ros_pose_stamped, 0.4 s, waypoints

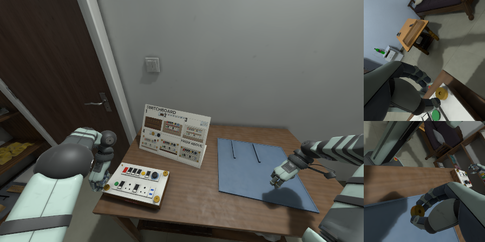R 292 -503 873, 0 0 -100, -10 99 0, 17, tips 12 24 104, 20 54 106, 5 53 105, -8 35 48. L 494 240 880, 1 0 -100, 88 -48 1, 31, tips 13 -17 104, 19 -61 106, 5 -61 105, -8 -34 55. Base. Camera 139 -24 1413, 78 -21 -59, -26 -97 0
right_pose: {position: {x: 0.2921, y: -0.5028, z: 0.8732}, orientation: {x: -0.052, y: 0.999, z: 0.002, w: 0.002}}
right_gripper: {position: 0.0166}
right_thumb: {thumb_x: 0.0121, thumb_y: 0.0240, thumb_z: 0.1042}
right_index: {index_x: 0.0196, index_y: 0.0537, index_z: 0.1057}
right_middle: {middle_x: 0.0047, middle_y: 0.0527, middle_z: 0.1051}
right_ring: {ring_x: -0.0081, ring_y: 0.0346, ring_z: 0.0479}
left_pose: {position: {x: 0.4940, y: 0.2397, z: 0.8803}, orientation: {x: 0.861, y: 0.508, z: 0.002, w: 0.003}}
left_gripper: {position: 0.0310}
left_thumb: {thumb_x: 0.0125, thumb_y: -0.0173, thumb_z: 0.1044}
left_index: {index_x: 0.0194, index_y: -0.0609, index_z: 0.1055}
left_middle: {middle_x: 0.0054, middle_y: -0.0610, middle_z: 0.1051}
left_ring: {ring_x: -0.0084, ring_y: -0.0338, ring_z: 0.0550}
base: {forward: 0.0000, left: 0.0000, turn_left: 0.000}

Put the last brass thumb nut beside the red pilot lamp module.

right_pose: {position: {x: 0.2920, y: -0.5034, z: 0.8893}, orientation: {x: -0.052, y: 0.999, z: 0.004, w: 0.001}}
right_gripper: {position: 0.0019}
right_thumb: {thumb_x: 0.0137, thumb_y: 0.0410, thumb_z: 0.0991}
right_index: {index_x: 0.0181, index_y: 0.0437, index_z: 0.1027}
right_middle: {middle_x: 0.0044, middle_y: 0.0460, middle_z: 0.1016}
right_ring: {ring_x: -0.0081, ring_y: 0.0358, ring_z: 0.0468}
left_pose: {position: {x: 0.4944, y: 0.2389, z: 0.8802}, orientation: {x: 0.861, y: 0.508, z: 0.002, w: 0.003}}
left_gripper: {position: 0.0309}
left_thumb: {thumb_x: 0.0124, thumb_y: -0.0175, thumb_z: 0.1044}
left_index: {index_x: 0.0194, index_y: -0.0615, index_z: 0.1055}
left_middle: {middle_x: 0.0054, middle_y: -0.0609, middle_z: 0.1051}
left_ring: {ring_x: -0.0084, ring_y: -0.0336, ring_z: 0.0549}
